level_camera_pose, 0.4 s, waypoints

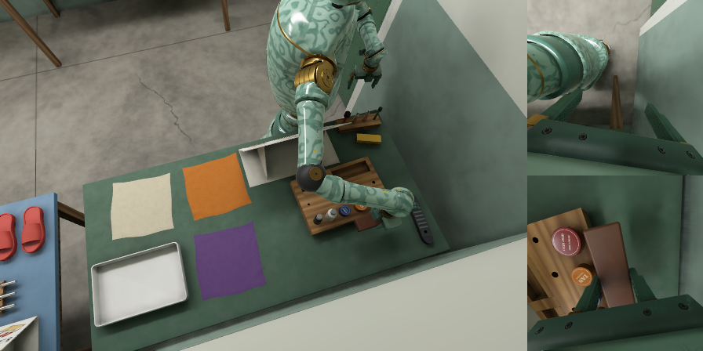R 419 1082 282, 1 100 0, 30 0 -95, 49. L 471 1153 965, 0 100 0, 100 0 5, 110. Base. Camera 2000, 0 92 39, 100 0 0
R605771320501600500530500405049 L618788491500600500600500505110 B500500500

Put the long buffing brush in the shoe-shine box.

R597771358500600501532501405039
